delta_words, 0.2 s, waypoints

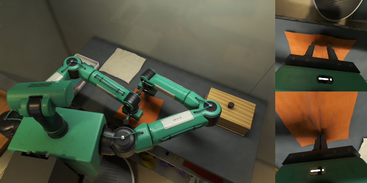R 50 1099 679, 0 100 0, -87 0 50, 2. L -37 1106 525, 0 100 -1, -86 1 50, 44. Base. Camera 1132, -1 84 55, 100 1 0

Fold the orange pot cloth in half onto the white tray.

R right 0 tipaway 0 open 1 L down 7 tipaway 0 B500500500
